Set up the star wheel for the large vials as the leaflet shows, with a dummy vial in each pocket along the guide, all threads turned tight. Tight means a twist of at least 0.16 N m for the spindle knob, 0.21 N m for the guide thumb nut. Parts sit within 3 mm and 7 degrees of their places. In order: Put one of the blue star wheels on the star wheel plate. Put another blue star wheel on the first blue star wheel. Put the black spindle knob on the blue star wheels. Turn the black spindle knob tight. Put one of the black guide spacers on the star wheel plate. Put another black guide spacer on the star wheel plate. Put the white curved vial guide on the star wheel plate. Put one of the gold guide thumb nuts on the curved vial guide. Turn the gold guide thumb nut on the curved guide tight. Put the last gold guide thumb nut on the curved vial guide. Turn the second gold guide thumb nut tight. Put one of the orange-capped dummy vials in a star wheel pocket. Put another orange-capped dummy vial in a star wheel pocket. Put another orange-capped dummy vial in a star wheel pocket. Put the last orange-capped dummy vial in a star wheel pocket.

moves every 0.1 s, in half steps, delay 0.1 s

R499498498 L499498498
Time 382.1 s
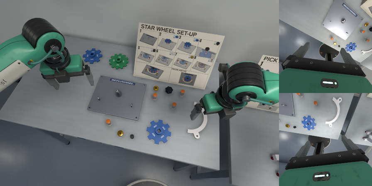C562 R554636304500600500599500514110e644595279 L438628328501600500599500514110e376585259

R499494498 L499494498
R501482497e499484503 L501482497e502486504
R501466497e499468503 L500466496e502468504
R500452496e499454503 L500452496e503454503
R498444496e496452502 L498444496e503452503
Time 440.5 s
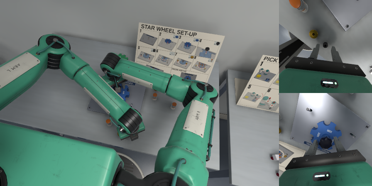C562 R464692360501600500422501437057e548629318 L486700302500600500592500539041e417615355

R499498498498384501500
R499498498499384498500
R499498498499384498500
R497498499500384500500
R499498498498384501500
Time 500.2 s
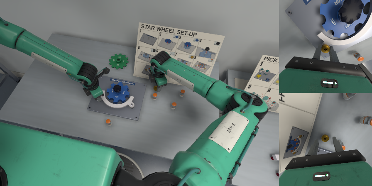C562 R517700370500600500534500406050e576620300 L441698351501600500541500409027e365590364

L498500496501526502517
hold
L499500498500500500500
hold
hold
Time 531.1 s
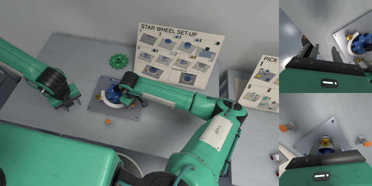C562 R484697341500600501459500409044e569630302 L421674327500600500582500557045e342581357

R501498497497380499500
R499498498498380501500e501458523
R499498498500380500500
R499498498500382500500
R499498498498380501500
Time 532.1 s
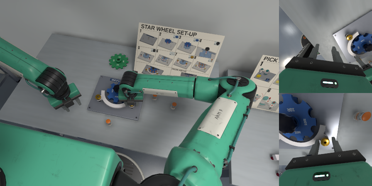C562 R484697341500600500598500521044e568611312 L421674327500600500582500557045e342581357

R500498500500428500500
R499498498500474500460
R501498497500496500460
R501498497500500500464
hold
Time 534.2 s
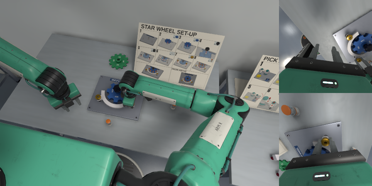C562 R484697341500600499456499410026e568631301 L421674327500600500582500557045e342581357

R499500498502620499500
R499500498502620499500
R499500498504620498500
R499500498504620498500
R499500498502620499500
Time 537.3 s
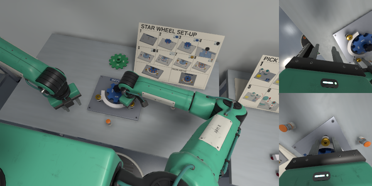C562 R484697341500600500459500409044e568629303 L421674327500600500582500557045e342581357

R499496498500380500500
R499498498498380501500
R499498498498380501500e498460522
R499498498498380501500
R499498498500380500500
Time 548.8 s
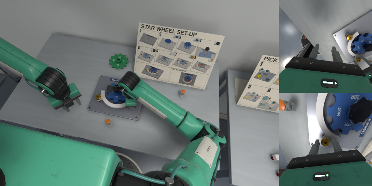C562 R484698341500600500482500598044e559655287 L421674327500600500582500557045e342581357

R502498499500382500500
R501498497497382499500
R501498497497380499500
R499498498498380501500
R499498498498380501500
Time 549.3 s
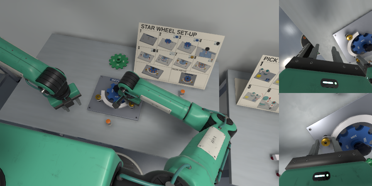C562 R484698341500600500404500528044e565643294 L421674327500600500582500557045e342581357

R501498497500380500500
R501498497500382500500
R499498498498382501500
R499498498498380501500
R501498497498380501500e506456526
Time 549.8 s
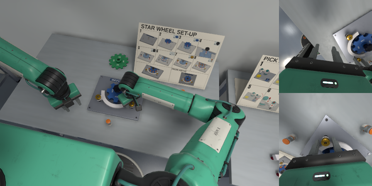C562 R484698341500600500432500427044e568633300 L421674327500600500582500557045e342581357

R499496498500380500500
R500496500500380500500
R499498498498380501500
R499498498497382499500
R499498498499382498500
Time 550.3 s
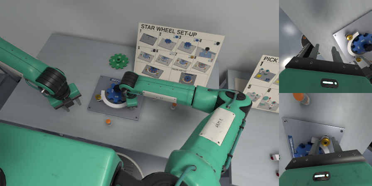C562 R484698341500600500534500406044e569623306 L421674327500600500582500557045e342581357

R499498498500380500500
R501498497498380501500
R501498497498380501500
R501498497498380501500
R499498498500380500500
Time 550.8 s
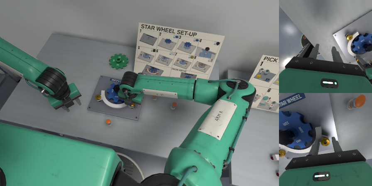C562 R484698341500600500599500488044e568614311 L421674327500600500582500557045e342581357

R499498498499382498500e490462522
R499498498499388498500
R500498500500430500500
R501498497500474500460
R501498497500496500460
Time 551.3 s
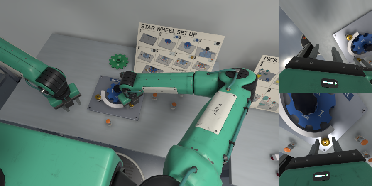C562 R484698341500600500580500560032e566607314 L421674327500600500582500557045e342581357

R501498497500500500469
hold
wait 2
R502498499500550500500
R502498499500598500500
R502498499502618499500
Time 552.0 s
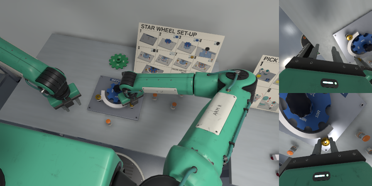C562 R484698341500600500596500529028e567610313 L421674327500600500582500557045e342581357

R502498499502620499500
R502498499502622499500
R502498499502622499500
R502500499502620499500e501530487
R501500497503620501500
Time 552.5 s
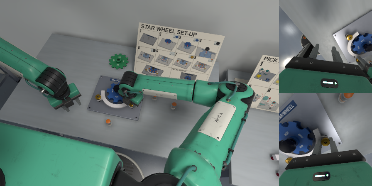C562 R484698341500600500569499427026e568619308 L421674327500600500582500557045e342581357

R501500497503620501500
R501500497502620499500
R501500497502620499500
R499500498503618501500
R499500498503620501500
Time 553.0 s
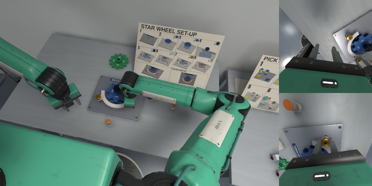C562 R484698341500600499466499406026e568629303 L421674327500600500582500557045e342581357

R499500498502620499500
R499500498502620499500
R500500500504620498500e492534482
R500500500504620498500
R502500499504620498500
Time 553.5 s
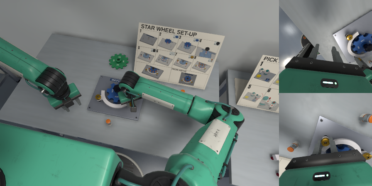C562 R484698341499600499401499488026e567639297 L421674327500600500582500557045e342581357

R502500499504620498500
R502500499502620499500
R502500499502618499500
R502498499502618499500
R502498499502620499500
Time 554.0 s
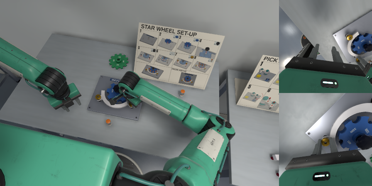C562 R484698341500600500443500582026e562650290 L421674327500600500582500557045e342581357

R502498499502614499500
R501500497502576499500
R498500496500532500500
hold
hold
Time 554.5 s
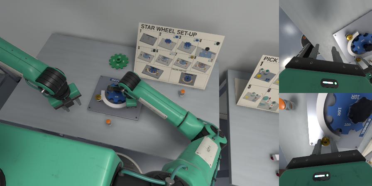C562 R484698341500600500494500600028e559656286 L421674327500600500582500557045e342581357

hold
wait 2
R499500498500514500500
R499500498500524500500
R499500498500520500500
R499500498500510500500e499498503
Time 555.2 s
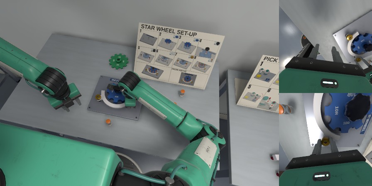C562 R484698341500600500505500600028e558658285 L421674327500600500582500557045e342581357

hold
hold
hold
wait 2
R501500497500502500514
hold
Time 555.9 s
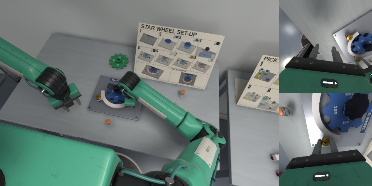C562 R484698341500600500506500600029e558657286 L421674327500600500582500557045e342581357

hold
hold
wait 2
R502468499500498500500
R510442504500492500503
R542444517500476500500
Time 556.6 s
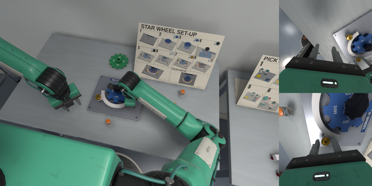C562 R484694341500600500506500600043e559655287 L421674327500600500582500557045e342581357

R573464530500458500500
R594482539500450500500
R599494539500452500500
R591500536500456500500
R577506533500462500500
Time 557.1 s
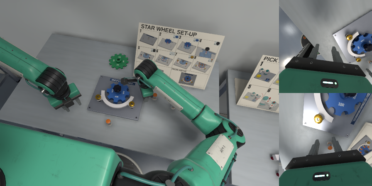C562 R505688351500600500468500595045e573643285 L421674327500600500582500557045e342581357

R550516520500472500500
R525522509500484500500
R509516501
R504506498
hold
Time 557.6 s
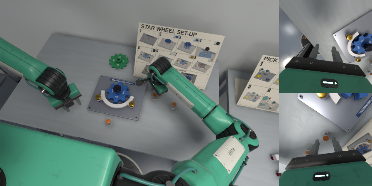C562 R515692355500600500452500588045e576640283 L421674327500600500582500557045e342581357

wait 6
R497498499
hold
hold
hold
R498516501
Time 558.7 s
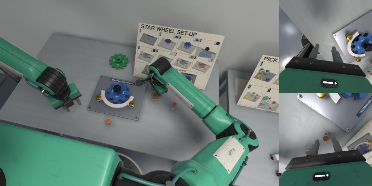C562 R515692355500600500452500588045e576641283 L421674327500600500582500557045e342581357

R497532503
R498536501
R499528498
R498514496
hold
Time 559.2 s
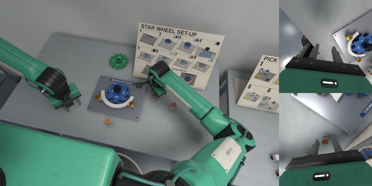C562 R514699355500600500452500588045e574643283 L421674327500600500582500557045e342581357

hold
R502498499501500497460
R500498500502500499460
R499498498500500500460
R499500498500500500478
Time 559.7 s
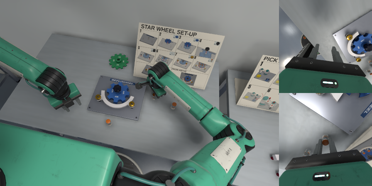C562 R514699355500600500452500588021e574643283 L421674327500600500582500557045e342581357

R499498498
hold
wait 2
R499468498
R497438499500496500500
R488430498500470500500
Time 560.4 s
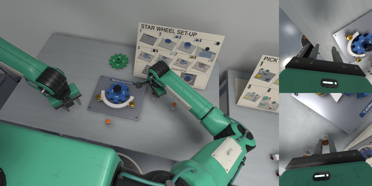C562 R514693355500600501451500587021e575641284 L421674327500600500582500557045e342581357

R476444495497440499500
R461460495497420499500
R450474495498410501500
R440486492498408501500
R433492491500408500500
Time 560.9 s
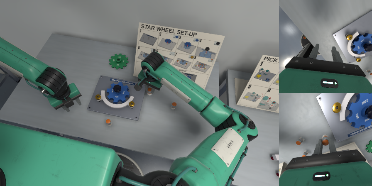C562 R504684354500600500406501534021e573635292 L421674327500600500582500557045e342581357

R429496491500406500500
R432498492498406501500
R433498491498406501500
R434500493500406500500
R439500493500412500500
